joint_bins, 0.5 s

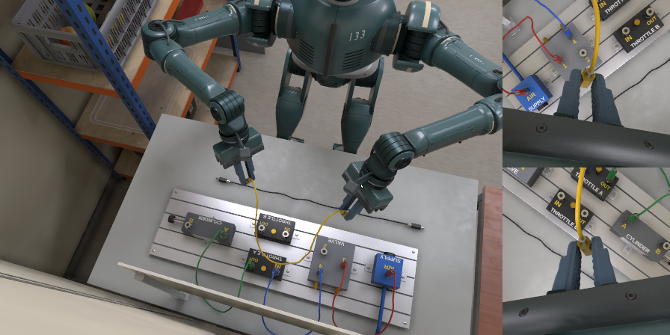R joints 111 42 -96 101 -85 70 10, 529 -125 1007, 38 25 -89, 74 -66 13, 14. L joints 115 40 -103 96 -82 66 4, 554 134 1008, 40 -24 -89, -75 -65 -16, 14. Torso joints 302. Base. Camera 871 63 1893, -38 -19 -91, -28 96 -8

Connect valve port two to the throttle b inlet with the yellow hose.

95 99 115 116 59 52 206 1 90 133 125 122 85 51 173 1 128 128 128 128
